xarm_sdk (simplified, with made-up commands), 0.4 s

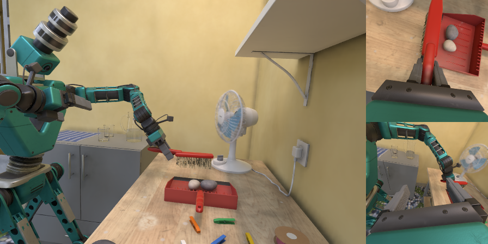R 327 -143 295, 16 95 -27, 91 -4 41, 94. L 594 109 103, 59 6 -81, 11 -99 1, 26. Camera 734 -736 371, -11 98 -14, 99 12 6
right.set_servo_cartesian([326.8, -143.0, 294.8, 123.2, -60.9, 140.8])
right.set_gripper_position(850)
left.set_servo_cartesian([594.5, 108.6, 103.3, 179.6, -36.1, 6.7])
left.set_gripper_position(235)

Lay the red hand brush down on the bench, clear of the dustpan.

right.set_servo_cartesian([326.7, -143.1, 294.8, 123.3, -60.9, 140.8])
left.set_servo_cartesian([571.3, 173.3, 97.1, 179.7, -36.4, 23.6])
left.set_gripper_position(4)
